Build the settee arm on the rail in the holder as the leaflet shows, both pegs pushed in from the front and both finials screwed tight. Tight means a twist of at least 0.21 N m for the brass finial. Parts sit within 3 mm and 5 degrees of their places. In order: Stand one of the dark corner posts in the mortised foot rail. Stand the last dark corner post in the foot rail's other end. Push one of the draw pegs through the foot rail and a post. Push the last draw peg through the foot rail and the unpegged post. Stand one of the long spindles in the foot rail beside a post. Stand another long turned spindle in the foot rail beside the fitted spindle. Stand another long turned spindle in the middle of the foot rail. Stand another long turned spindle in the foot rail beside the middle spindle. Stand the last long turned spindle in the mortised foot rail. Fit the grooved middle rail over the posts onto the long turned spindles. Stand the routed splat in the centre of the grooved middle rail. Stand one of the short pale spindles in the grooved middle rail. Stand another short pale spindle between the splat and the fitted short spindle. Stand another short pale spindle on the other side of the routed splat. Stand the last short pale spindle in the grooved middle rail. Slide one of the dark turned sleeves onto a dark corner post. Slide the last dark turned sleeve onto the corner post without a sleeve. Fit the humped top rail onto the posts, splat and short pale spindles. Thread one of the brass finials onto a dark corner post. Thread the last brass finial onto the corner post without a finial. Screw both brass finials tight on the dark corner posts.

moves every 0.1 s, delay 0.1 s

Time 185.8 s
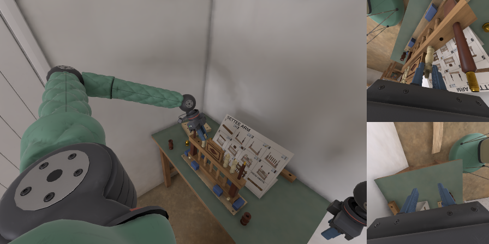C538 R622651294500600500418500443050e678553188 L530643397545585472551501586020e387557387

hold
L499500499500500500510
L500500499500500500509
L500500498
L500498498
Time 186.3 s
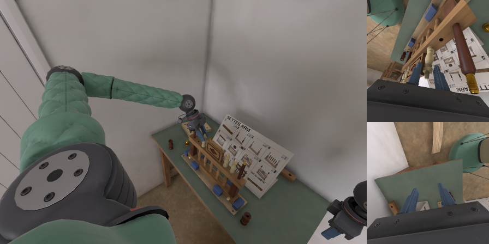C538 R622651294500600500418500443050e678553189 L530644397546585472551501586030e387558387

L499497498
L497492500
L494487502
L490480505
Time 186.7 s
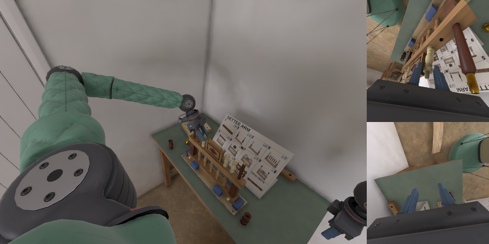C538 R622651293500600500418500443050e678553188 L529642397545585472551501586029e385557385

L490476509
L501478519500497502500
L515485530500493504500
L527493538500486506500
